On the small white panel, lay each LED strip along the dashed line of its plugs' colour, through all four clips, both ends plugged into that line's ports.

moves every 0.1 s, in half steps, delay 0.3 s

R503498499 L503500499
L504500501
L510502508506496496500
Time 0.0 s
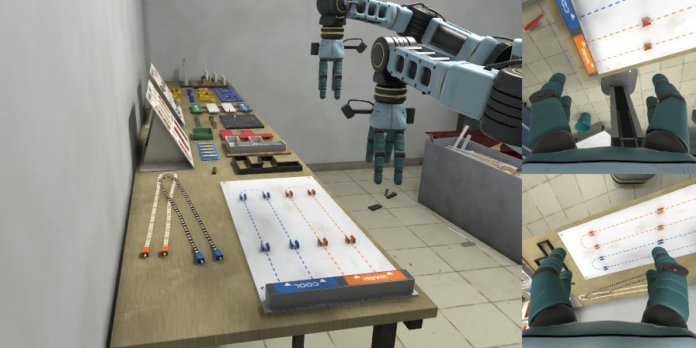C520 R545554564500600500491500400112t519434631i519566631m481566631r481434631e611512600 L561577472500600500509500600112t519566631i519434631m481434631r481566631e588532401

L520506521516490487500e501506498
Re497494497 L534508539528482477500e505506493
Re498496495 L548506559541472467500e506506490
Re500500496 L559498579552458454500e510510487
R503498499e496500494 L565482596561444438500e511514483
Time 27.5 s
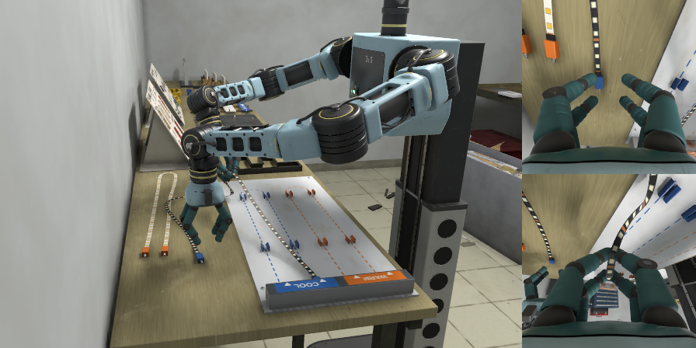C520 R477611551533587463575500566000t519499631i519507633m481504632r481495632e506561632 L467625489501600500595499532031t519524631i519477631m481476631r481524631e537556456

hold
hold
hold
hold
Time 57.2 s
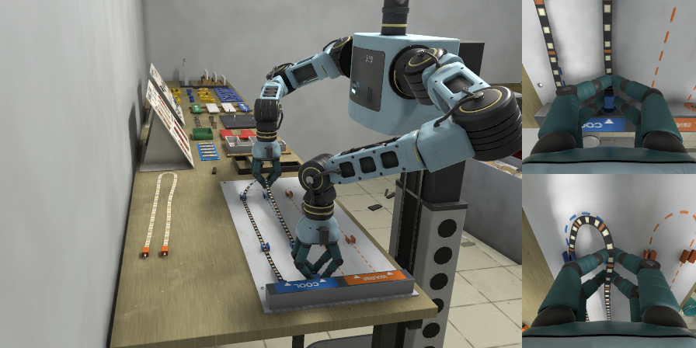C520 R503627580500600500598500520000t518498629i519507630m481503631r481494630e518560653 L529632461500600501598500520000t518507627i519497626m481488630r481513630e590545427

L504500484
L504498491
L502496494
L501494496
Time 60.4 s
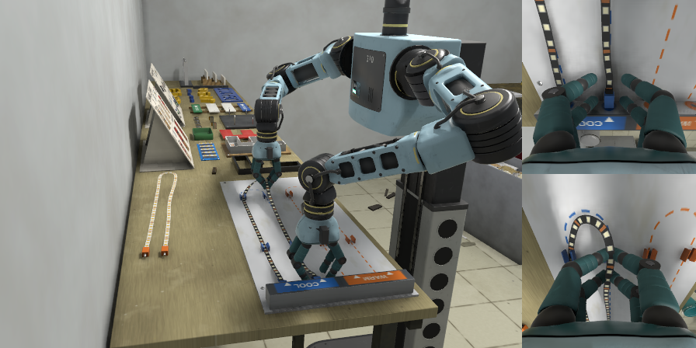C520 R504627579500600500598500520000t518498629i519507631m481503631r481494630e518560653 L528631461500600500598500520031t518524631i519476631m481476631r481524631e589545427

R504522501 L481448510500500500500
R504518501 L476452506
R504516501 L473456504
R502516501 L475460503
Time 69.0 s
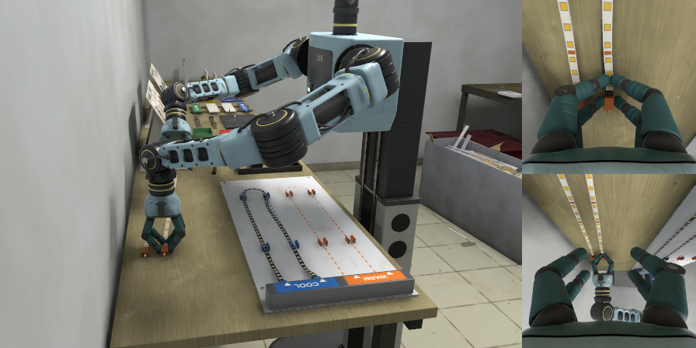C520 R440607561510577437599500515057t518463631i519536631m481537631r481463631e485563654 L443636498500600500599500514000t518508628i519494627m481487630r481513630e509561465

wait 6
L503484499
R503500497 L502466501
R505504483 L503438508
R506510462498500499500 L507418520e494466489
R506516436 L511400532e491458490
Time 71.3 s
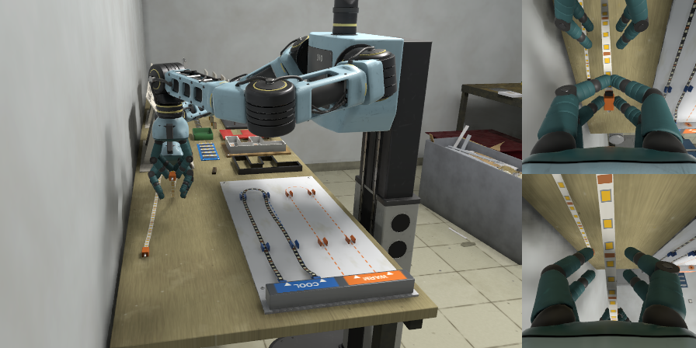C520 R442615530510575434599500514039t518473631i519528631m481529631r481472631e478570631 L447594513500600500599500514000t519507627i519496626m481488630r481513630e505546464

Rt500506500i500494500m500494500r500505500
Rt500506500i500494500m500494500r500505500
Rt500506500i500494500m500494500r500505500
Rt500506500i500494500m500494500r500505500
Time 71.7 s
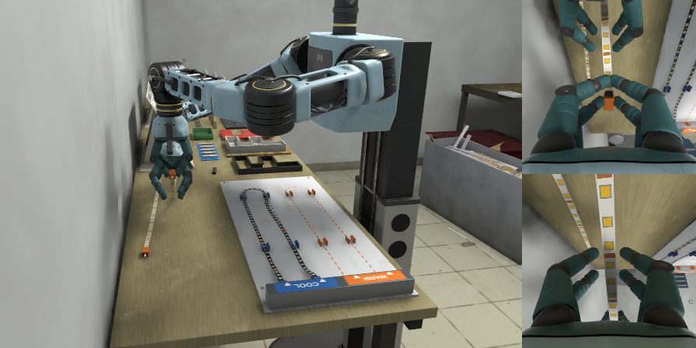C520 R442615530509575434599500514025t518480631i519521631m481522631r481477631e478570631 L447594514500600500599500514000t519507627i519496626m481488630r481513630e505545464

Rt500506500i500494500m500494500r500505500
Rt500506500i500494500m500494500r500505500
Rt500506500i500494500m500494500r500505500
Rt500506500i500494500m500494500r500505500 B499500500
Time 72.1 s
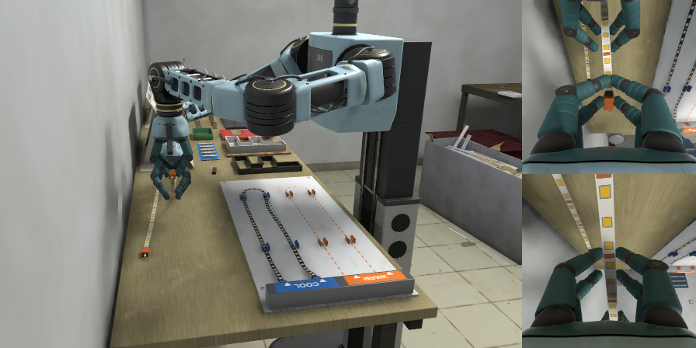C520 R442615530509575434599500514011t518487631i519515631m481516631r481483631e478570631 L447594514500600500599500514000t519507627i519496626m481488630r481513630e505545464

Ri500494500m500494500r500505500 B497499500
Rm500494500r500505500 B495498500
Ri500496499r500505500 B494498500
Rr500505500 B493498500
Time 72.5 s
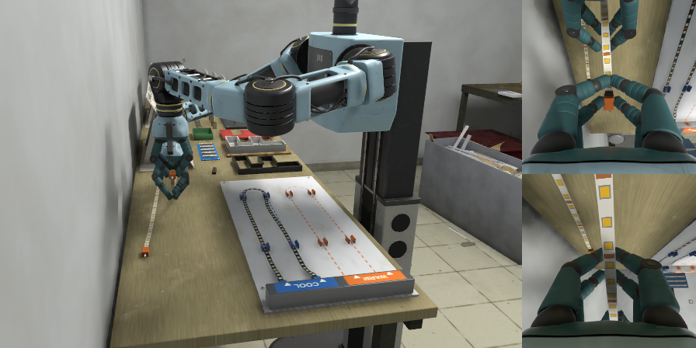C520 R442615530509575434599500514000t518494632i519508632m481509631r481488631e478570631 L447594514500600500599500514000t519507627i519496626m481488630r481513630e505545464

Rt500503498i500495498m500497498r500502499 B492498500
Rt500504498i500494497m500495498r500503498 B491498500
B491497500
Rt500505498i500492497m500494498r500505498 B490497500
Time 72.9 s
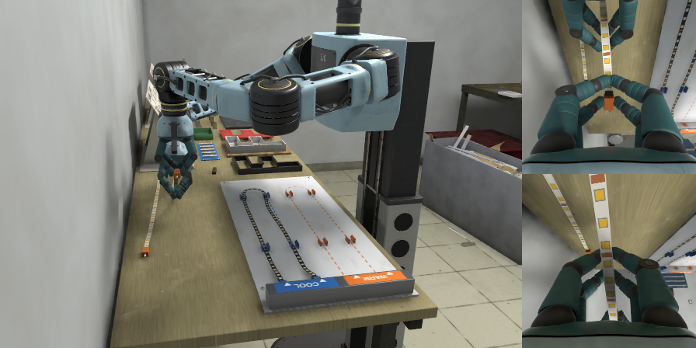C520 R445615531509575434599500514000t518494632i519507632m481506632r481492632e480570632 L449594515500600500599500514000t519507627i519496626m481488630r481513630e507545465

Rm500494497 L504498501 B490497501
B491497501
Rt500504498i500493497m500495498 B491497500
B491498500
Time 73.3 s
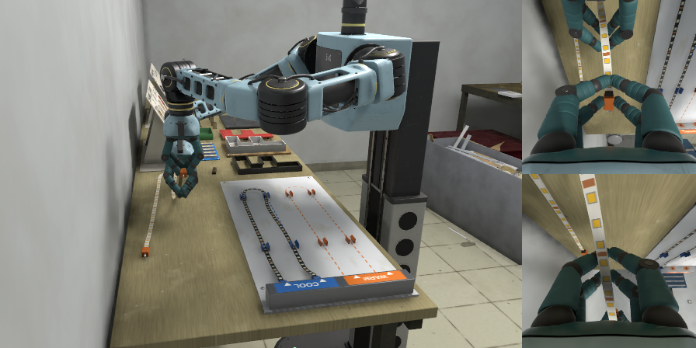C520 R448615533509575434599500514000t518495632i519507632m481504631r481492631e484570634 L453594517500600500599500514000t519507627i519496626m481488630r481513630e511545467

Rr500505498 B493498500
B494498500
Rt500503498i500494497 B495499500
B497499500
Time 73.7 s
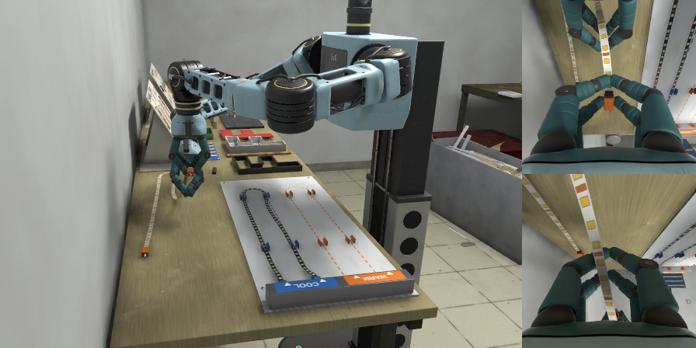C520 R452615535509574434599500514000t518495631i519507632m481504631r481492631e488570636 L457594519500600500599500514000t519507627i519496626m481488630r481513630e515545469

B498499500
hold
B499500500
Rr500504498 B497499500
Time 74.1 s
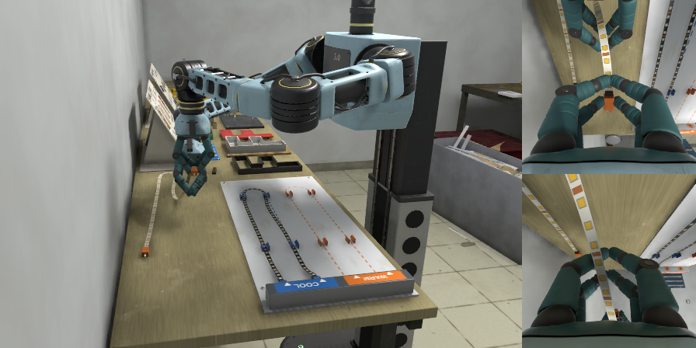C520 R454615536509575434599500514000t518494631i519506631m481504631r481492631e490570637 L459594520500600500599500514000t519507627i519496626m481488630r481513630e516545470

Rt500503499i500495498 B495499500
B494498500
Rm500496497 B493498500
Rt500503498 B492498500
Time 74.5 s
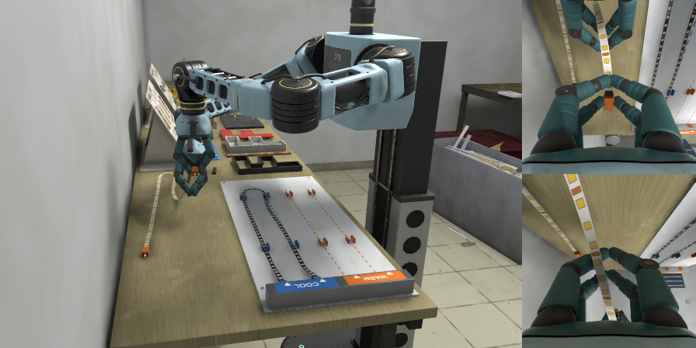C520 R454616536509575434599500514000t518494631i519506631m481504631r481492631e490570637 L459594520500600500599500514000t519507627i519496626m481488630r481513630e517545471

Ri500496497 B491498500
Rt500502498m500496498 B491497500
B490497500
Rt500502499i500496498 B490497501
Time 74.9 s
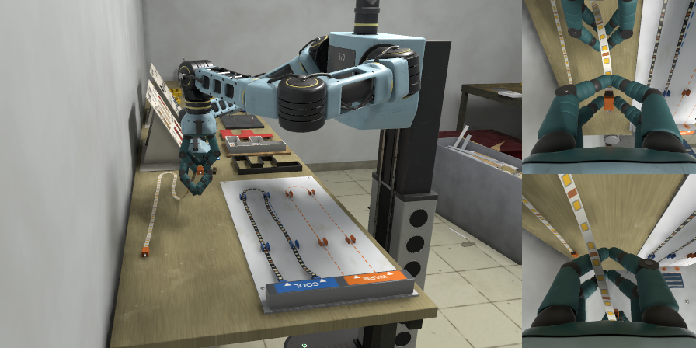C520 R457615538509575434599500514000t518494631i519506631m481504631r481492631e493570639 L462594522500600500599500514000t519507627i519496626m481488630r481513630e520545472

B491497501
B491497500
B492498500
Rr500503498 B493498500
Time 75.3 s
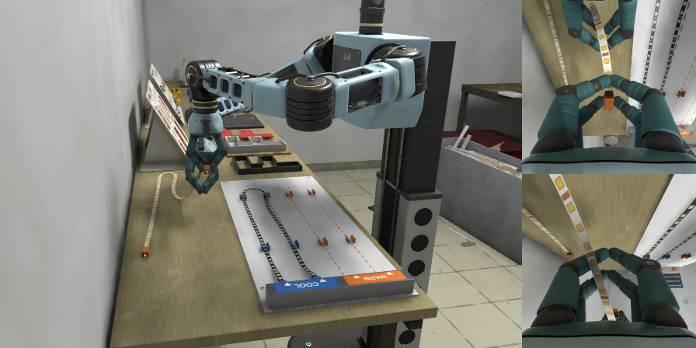C520 R461615540509574434599500514000t518494630i519506630m481505631r481492631e497570641 L466594524500600500599500514000t519507627i519496626m481488630r481513630e524545474

B494498500
Rm500496498 B495499500
B497499500
hold
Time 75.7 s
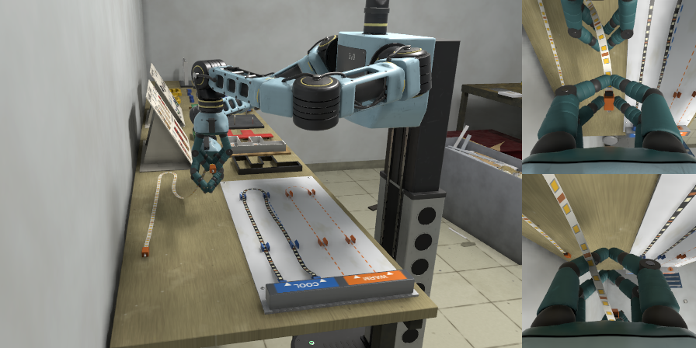C520 R464615541509575434599500514000t518493630i519506630m481505631r481492630e500570642 L469594525500600500599500514000t519507627i519496626m481488630r481513630e527545476

B499500500
B498500500
Rt500502499 B496499500
B494498500
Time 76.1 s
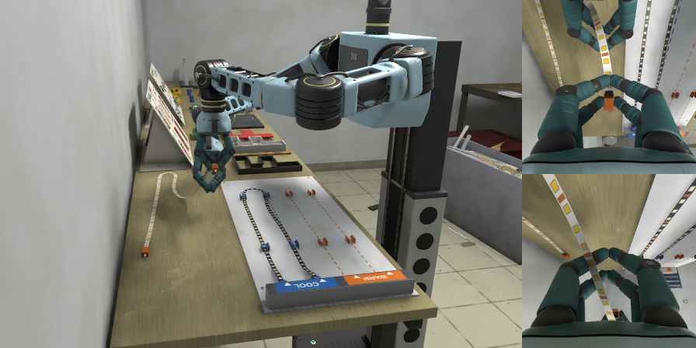C520 R465615542509575434599500514000t518493630i519506630m481504630r481491630e501570643 L471594526500600500599500514000t519506627i519496626m481488630r481513630e528545476

B492497500
B491497500
B491497500
Rt500511495i500485492m500486492r500514493 B491498500
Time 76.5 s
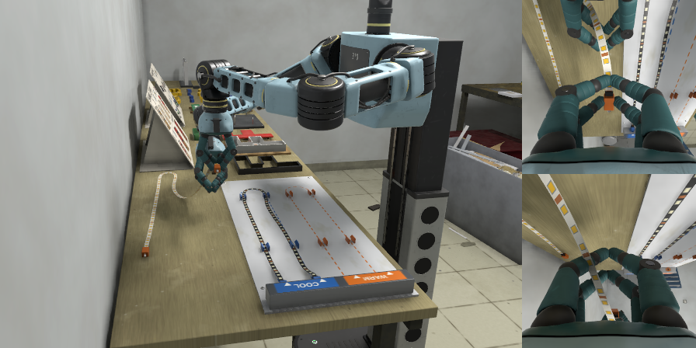C520 R467615543509575434599500514000t518493630i519506630m481504630r481491630e503570644 L472594527500600500599500514000t519506627i519496626m481488630r481513630e530545477

Rt500522487i500470479m500471479r500530480 B491498501
Rt500530479i500460465m500461465r500540467 B492498500
Ri500460465 B493498500
B494498500
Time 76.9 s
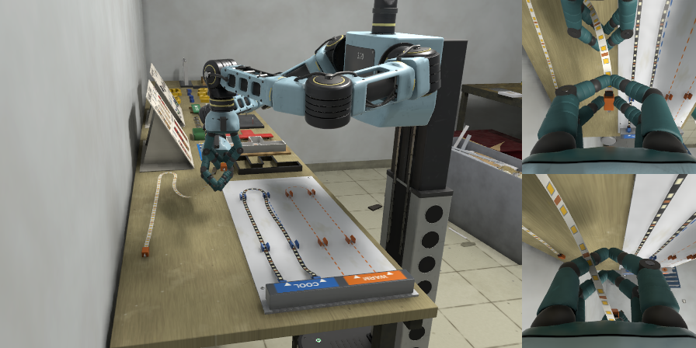C520 R471615545509574434599500514000t518495630i519506630m481503630r481492630e506570646 L476594529500600499599500514000t519506627i519496626m481488630r481513630e534545479

Rt500528481i500459465
B499499500
Rt500529481
Rr500539468
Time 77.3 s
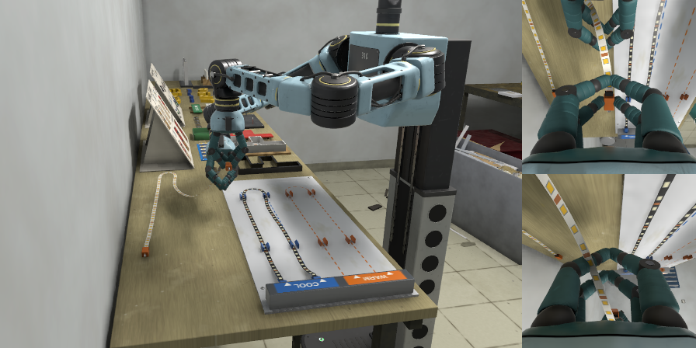C520 R474615546509575434599500514000t518496629i519505630m481503629r481494629e509570647 L479594530500600500599500514000t519506627i519496626m481488630r481513630e537545481

Rt500529480i500458464m500461466
hold
hold
hold
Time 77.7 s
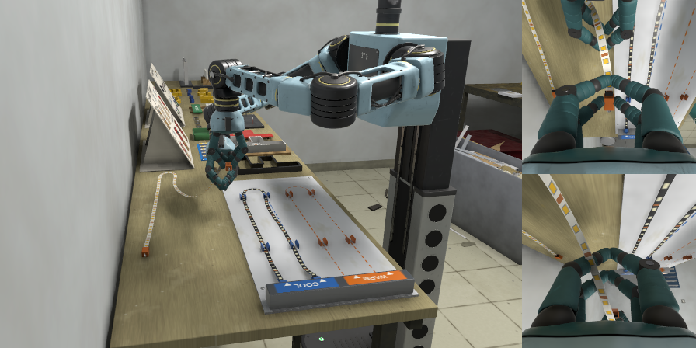C520 R473615546509575434599500514000t518497630i519506630m481503629r481494629e510570648 L479594530500600500599500514000t519506627i519496626m481488630r481513630e537545481

hold
R509496504502496501500 L517504489
R519494507502494501500 L537512478
R530490512504488501500 L563522460500498500500
R542488514506484502500 L584530445
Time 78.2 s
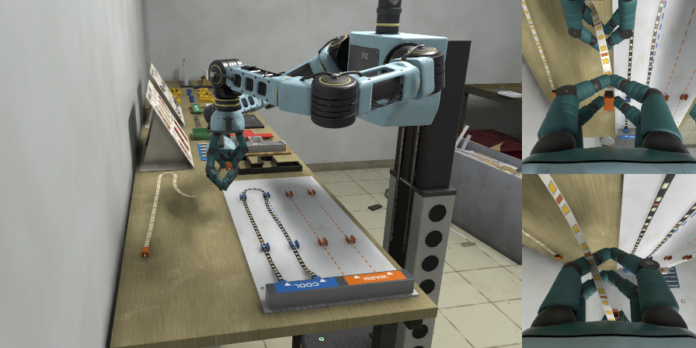C520 R474615546509575434599500514000t518497630i519506631m481502630r481493630e510570648 L479594530500600500599500514000t519506627i519496626m481488630r481513630e537545481

R549484517507478503500 L601534434
R555484519509476504500 L613540426501496498500
R556484522509474504500 L618542424
R556484522509474504500 L619542422
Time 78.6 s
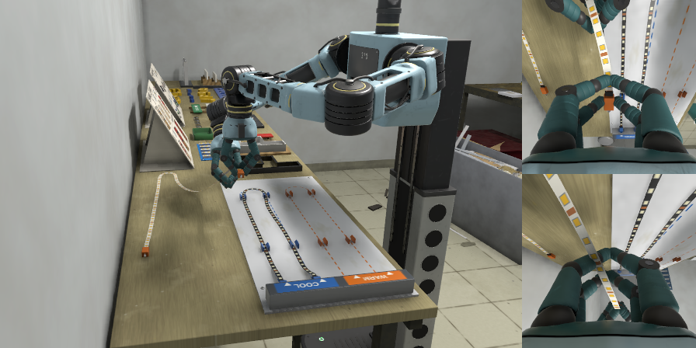C520 R478614548513576436598501521000t518497630i519506631m481502630r481493630e510569649 L488598524499600500599501515000t519506627i519496626m481488630r481513630e543547474

R556482522507476503500 L619542422499496497500
R556482522507476503500 L619542422
R556482522507474503500 L620544422
R556484522509474504500 L620544422501498498500
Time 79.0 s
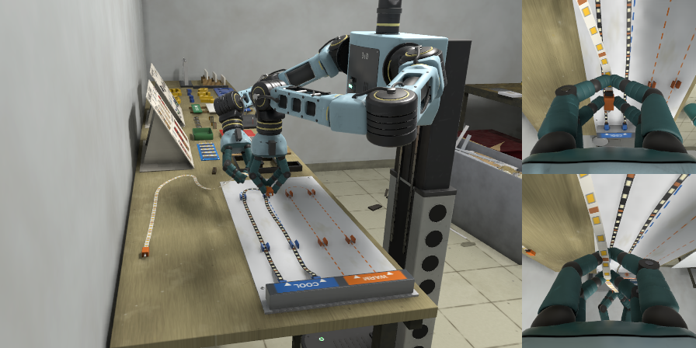C520 R487612552519580443594502534000t518497630i519506631m481502630r481493630e509568652 L506605511499600500599501516000t519506627i519496626m481488630r481513630e560549461

R558484523509474504500 L620544422501498498500
R558484523509474504500 L620542422501496498500
R555482524507474503500 L620542422
R555484524508476501500 L618542424
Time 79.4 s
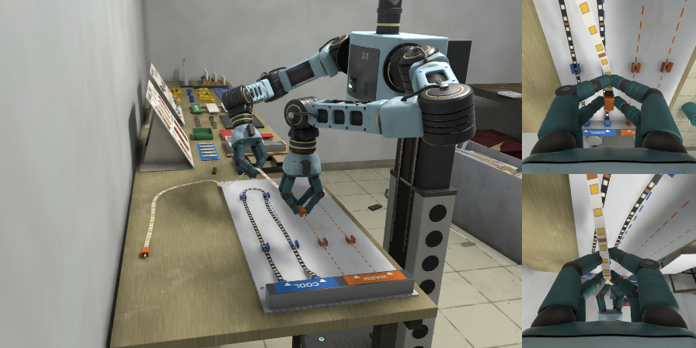C520 R496609555525582449589502546000t518497630i519506631m481502630r481493630e509566655 L525612498499600500598501518000t519506627i519496626m481488630r481513630e582546453

R553490518508478501500 L611544430498498499500
R547498512507480503500 L604548437e587450525
R540512503506482502500 L591554449498498499500e560464521
R533522493502486501500 L578556460e543478517
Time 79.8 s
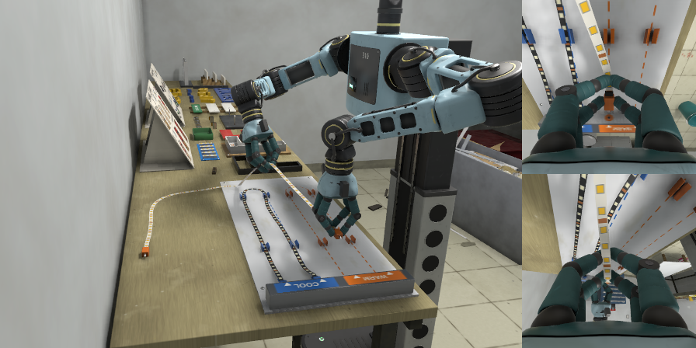C520 R505607558530585457581501558000t518497630i519506631m481502630r481493630e509565656 L544619486500600501598500519000t519506627i519496626m481488630r481513630e605536452

R525526490 L561554470
R519524490500494500500 L547546480
R513518494 L530530490
L517514496
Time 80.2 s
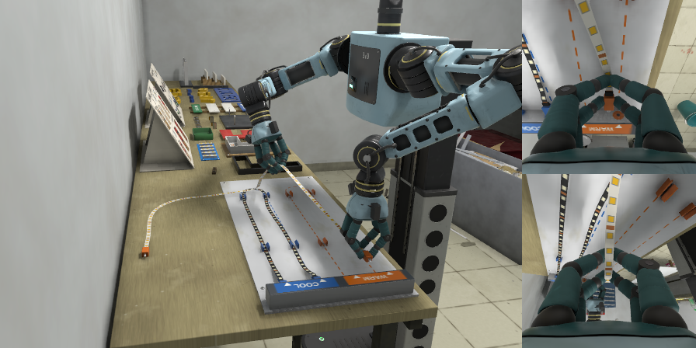C520 R511609558532587462576500565000t518497630i519506631m481502630r481493630e509565655 L558628477499600500598501520000t519506627i519496626m481488630r481513630e616529456

hold
hold
hold
hold
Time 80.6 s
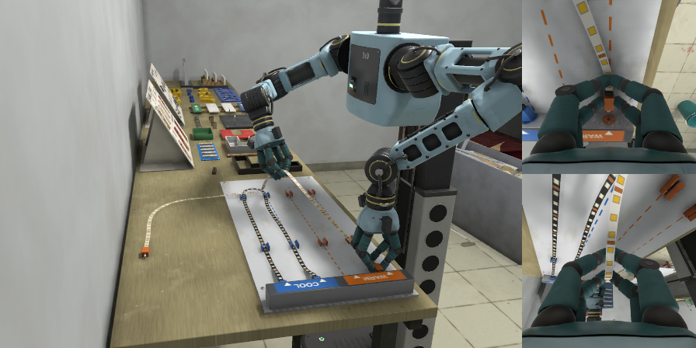C520 R513612557533587463574500567000t518497630i519506631m481502630r481493630e509566653 L562633475500600500598500520000t519506627i519496626m481488630r481513630e618528457

hold
hold
L500498504
hold
L500498504
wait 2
L503498493
